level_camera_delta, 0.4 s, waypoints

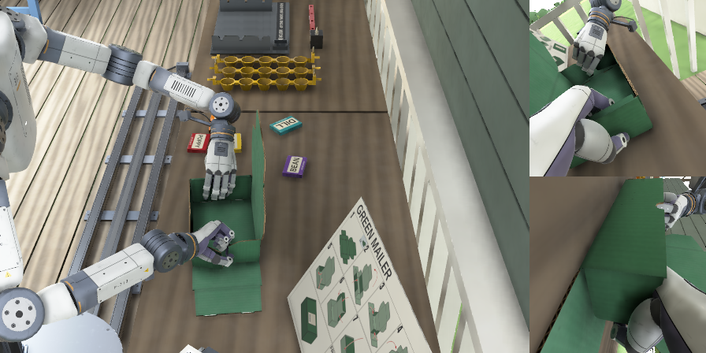R -87 1109 1199, 78 62 5, 2 -10 99, 0, tips 12 35 107, 20 49 106, 7 45 62, -11 43 56, -22 42 51. L -157 1102 1429, -18 97 -17, -9 15 98, 3, tips 17 -39 122, 24 -57 125, 5 -58 123, -12 -59 120, -27 -60 109. Base. Camera 1135, -1 59 81, 100 1 0

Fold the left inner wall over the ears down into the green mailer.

R502508498501500498500t504512494i502490494m500500500r501499500l501500501 L502506500503504529497t503470484i496518492m500506498r500501500l499502499 B500500500
